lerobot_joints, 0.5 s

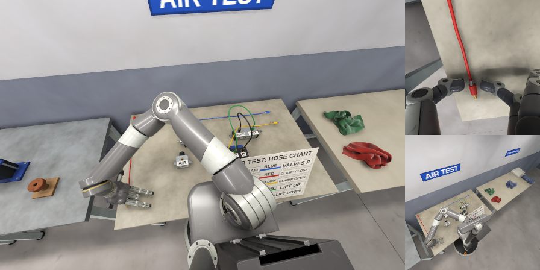R joints -26 76 66 104 -102 76 -153, 214 513 13, 0 -1 -100, -24 -97 1, 28, tips 0 -27 158, 30 122 159, 0 25 160, -30 125 157. Torso joints 842. Base. Camera 9 146 848, 54 -9 -84, -16 -99 0
{"j1.pos": -25.9, "j2.pos": 76.2, "j3.pos": 66.3, "j4.pos": 103.6, "j5.pos": -102.1, "j6.pos": 76.0, "j7.pos": -153.2, "grip.pos": 19, "thumb_x.pos": 0.0, "thumb_y.pos": -27.1, "thumb_z.pos": 157.8, "index_x.pos": 30.3, "index_y.pos": 122.1, "index_z.pos": 159.3, "middle_x.pos": 0.0, "middle_y.pos": 24.7, "middle_z.pos": 159.8, "ring_x.pos": -30.3, "ring_y.pos": 124.7, "ring_z.pos": 157.0, "t1.pos": 842.4, "forward.pos": 0.0, "left.pos": 0.0, "turn_left.pos": 0.0}

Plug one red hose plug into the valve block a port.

{"j1.pos": -26.2, "j2.pos": 77.3, "j3.pos": 65.5, "j4.pos": 103.3, "j5.pos": -103.1, "j6.pos": 75.1, "j7.pos": -152.3, "grip.pos": 19, "thumb_x.pos": 0.0, "thumb_y.pos": -27.0, "thumb_z.pos": 157.9, "index_x.pos": 30.3, "index_y.pos": 125.3, "index_z.pos": 156.3, "middle_x.pos": 0.0, "middle_y.pos": 25.0, "middle_z.pos": 159.8, "ring_x.pos": -30.3, "ring_y.pos": 125.2, "ring_z.pos": 157.0, "t1.pos": 842.5, "forward.pos": 0.0, "left.pos": 0.0, "turn_left.pos": 0.0}
